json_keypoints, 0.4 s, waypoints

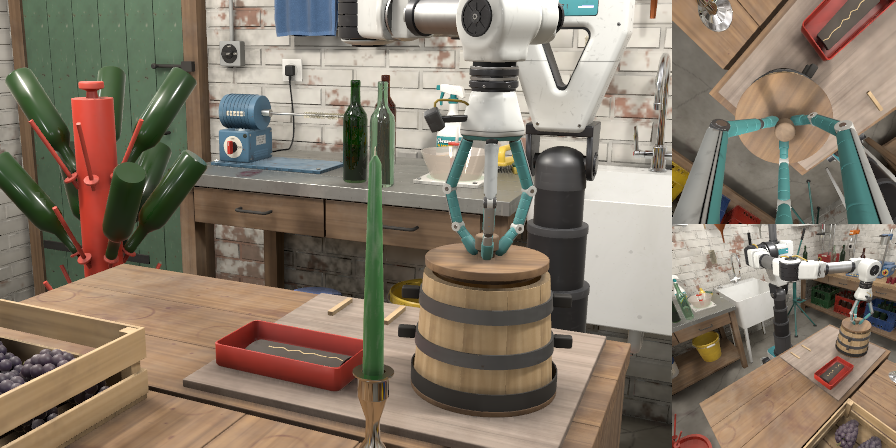R 653 33 1001, 0 0 -100, -96 -29 0, 20, tips 0 -15 198, 14 9 199, -15 8 198. Base. Camera 1633 306 1270, -87 -44 -23, -45 89 0
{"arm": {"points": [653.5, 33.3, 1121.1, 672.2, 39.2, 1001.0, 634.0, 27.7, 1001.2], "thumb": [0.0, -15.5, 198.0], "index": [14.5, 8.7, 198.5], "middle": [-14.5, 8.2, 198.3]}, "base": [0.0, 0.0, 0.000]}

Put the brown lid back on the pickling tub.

{"arm": {"points": [651.9, 33.5, 1106.0, 663.9, 37.3, 986.1, 640.4, 30.2, 986.0], "thumb": [0.0, 1.9, 191.9], "index": [-7.8, -4.3, 188.8], "middle": [8.4, -3.7, 188.5]}}
